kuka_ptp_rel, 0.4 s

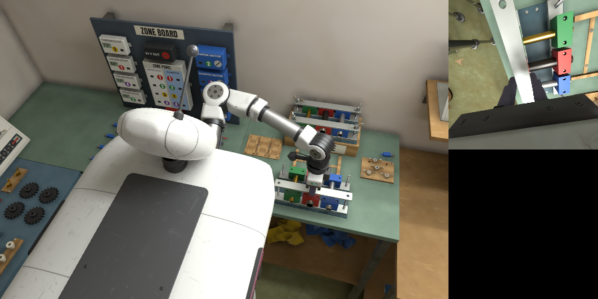R joints -15 109 89 125 74 80 -19, 493 -296 961, 0 0 -100, 100 0 0, 29. Torso joints 638. Base. Camera -246 -286 2034, 60 24 -76, 29 -95 -8

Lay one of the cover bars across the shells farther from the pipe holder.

PTP_REL {A1 0.23, A2 -0.33, A3 0.72, A4 0.10, A5 0.67, A6 -0.40, A7 -0.21}
GRIP(0.0)
